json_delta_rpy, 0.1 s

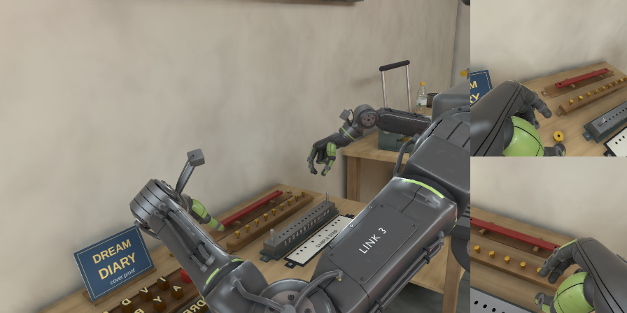R 506 -200 137, 0 47 -88, 100 1 0, 20, tips 15 30 124, 24 65 125, 6 64 125, -10 40 66, -21 39 60. L 470 304 183, -16 -69 -70, -97 23 0, 24, tips 15 -19 124, 15 -75 125, 6 -43 75, -10 -40 66, -21 -39 60. Base. Camera -66 756 538, 67 -68 -29, -73 -68 -8

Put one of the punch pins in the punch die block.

{"right": {"position": {"x": 16.0, "y": -2.2, "z": -8.8}, "rotation": {"roll": -3.8, "pitch": -0.5, "yaw": -0.2}, "grip": 0.21}}
